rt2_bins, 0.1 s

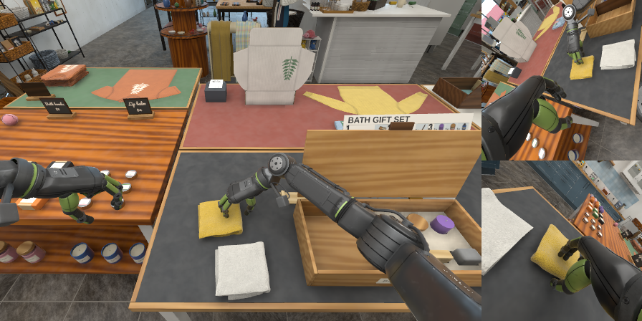R 512 14 32, -1 13 -99, -12 98 13, 49, tips 15 15 125, 23 79 125, 6 79 125, -10 40 66, -22 39 59. L 385 305 227, 0 -1 -100, -71 70 -1, 41, tips 15 -19 124, 24 -75 126, 7 -74 125, -10 -40 66, -21 -39 60. Base. Head 0 43. Camera 106 2 638, 73 0 -68, 0 -100 0

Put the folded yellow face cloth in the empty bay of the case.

0 128 128 127 128 128 128 122 128 128 128 128 128 128 128 128 128 128 128 128 128 128 128 128 128 128 128 128 128 148 128 128 128 128 128 128 128 128 128 128 128 128 128 128 128 128 128 128 128 128
